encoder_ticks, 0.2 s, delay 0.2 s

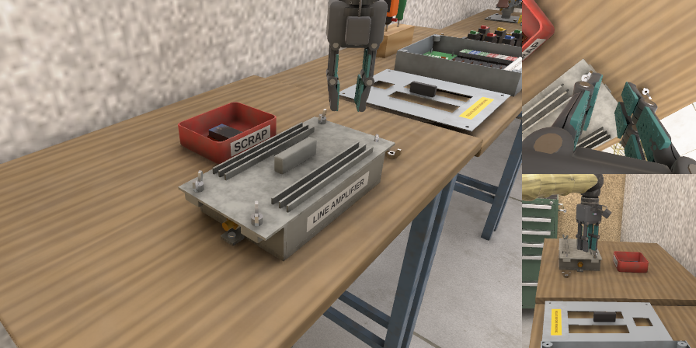R joints 134 60 57 108 -69 -90 106, 670 -366 110, 0 0 -100, -90 -43 0, 30. Torso joints 453. Camera 466 253 352, 44 -73 -52, -86 -51 -1
3575,2735,2698,3277,1264,1020,3256,30,453

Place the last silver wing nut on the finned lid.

3576,2841,2724,3378,1229,982,2777,30,453
